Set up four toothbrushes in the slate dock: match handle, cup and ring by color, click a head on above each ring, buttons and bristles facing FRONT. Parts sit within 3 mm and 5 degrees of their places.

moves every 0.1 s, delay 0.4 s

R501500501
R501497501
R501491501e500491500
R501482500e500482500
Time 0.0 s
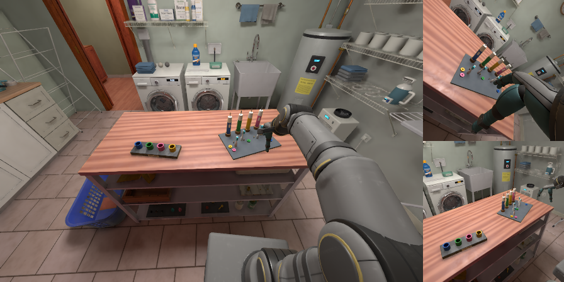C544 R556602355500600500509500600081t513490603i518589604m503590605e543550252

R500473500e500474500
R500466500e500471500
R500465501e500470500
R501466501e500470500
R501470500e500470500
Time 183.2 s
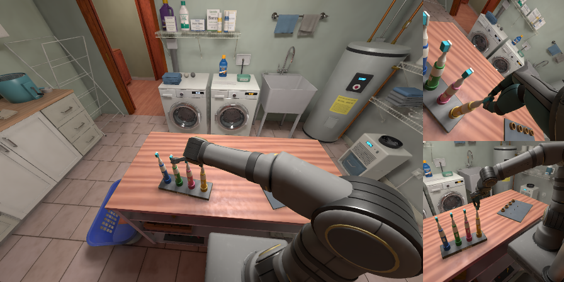C544 R488620341500600500510500599004t513527605i513550606m505537558e545552264

R500498500499507501500
R500500500500507500500
R501501500500505500500
hold
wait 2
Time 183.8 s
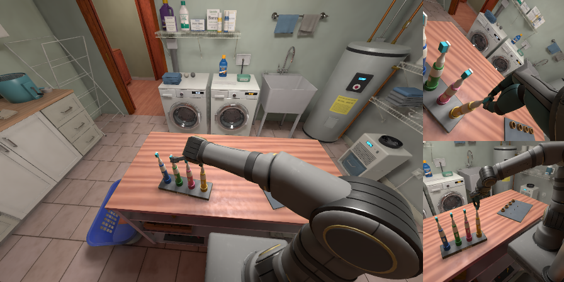C544 R487619341500600500513501599004t512527605i513550606m505537556e544552264

hold
hold
Rt501504499i501496499
Rt501500500i500499500
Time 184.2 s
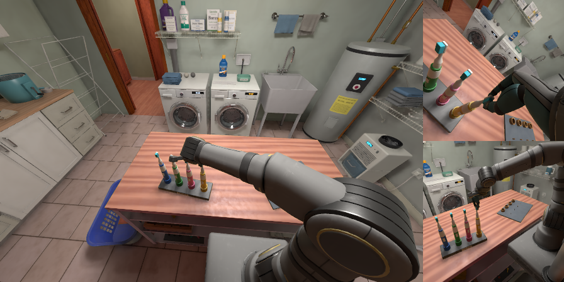C543 R491616343500600500517500598004t512527605i513550606m505537556e545548266

Rt500499500i500501500
Rt500498500i500502500
Rt500498500i500502500
Rt500497500i499503500
Rt500497500i499505500m500500502
Rt500499499i499504499m500501503
Ri500502499m500501503
Rt500501500m500500502
R502492500t500498500i500502500m500500502
R503479499
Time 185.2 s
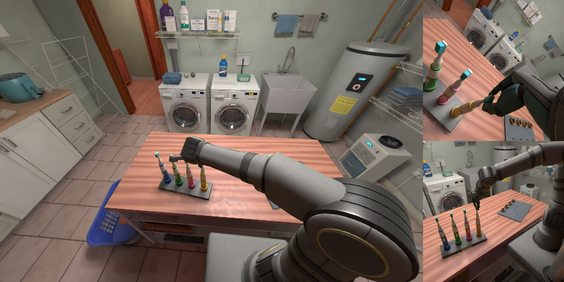C543 R491616343500600500517500598010t512523605i513554606m505537557e545548266

R509465496
R521454492m500500501e543507507
R532453491
R539459494
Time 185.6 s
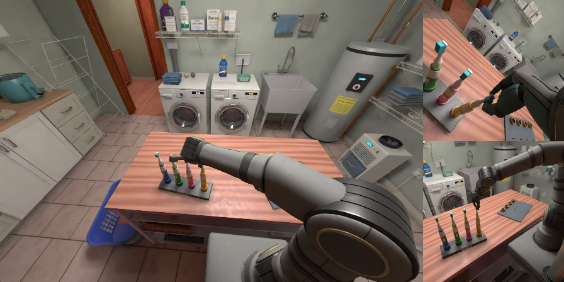C543 R491616343500600500517500598012t512523604i513556605m505537560e545548266

R537473498m500499501
R529492501500500499500
R519503502
hold
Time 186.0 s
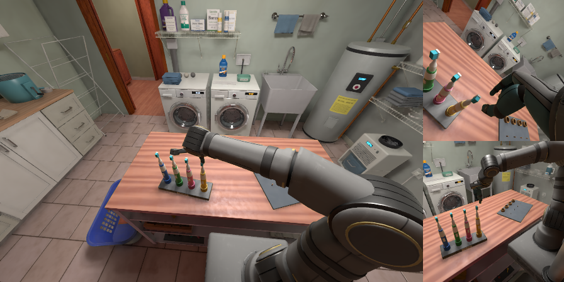C543 R495605341500600499517501598014t512521604i513558605m505538561e556550268

hold
hold
hold
hold
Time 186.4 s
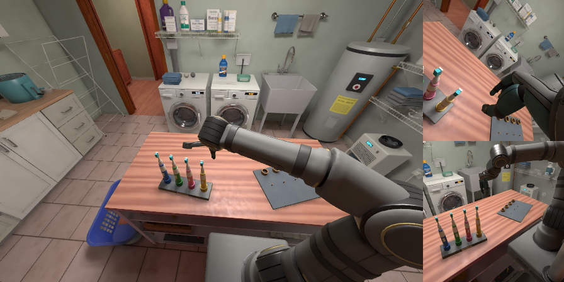C544 R501602338500600500517500599014t512521604i513558605m505537562e563556266

hold
hold
hold
hold
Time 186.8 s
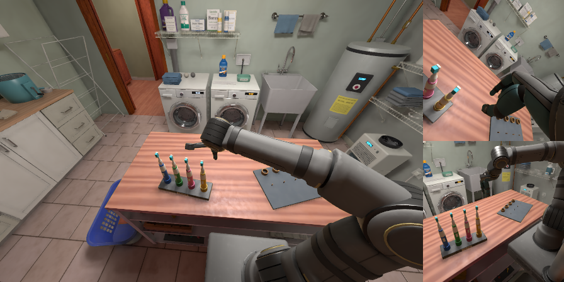C544 R502603338500600500517500599014t512521604i513558605m505537562e564557266

hold
hold
hold
hold
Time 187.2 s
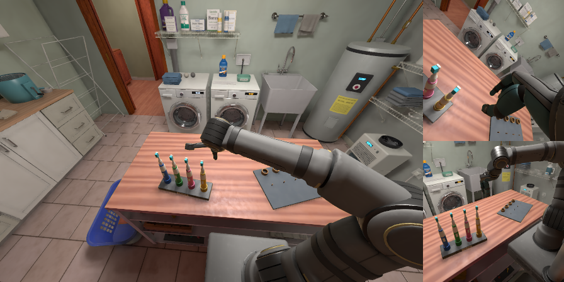C544 R502603338500600500517500599014t512521604i513558605m505537562e564557266

hold
hold
hold
hold
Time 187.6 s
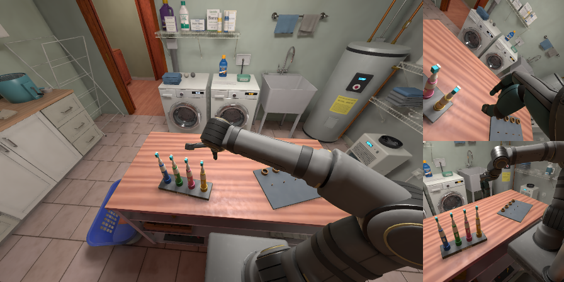C544 R502603338500600500517500599014t512521604i513558605m505537562e564557266

done
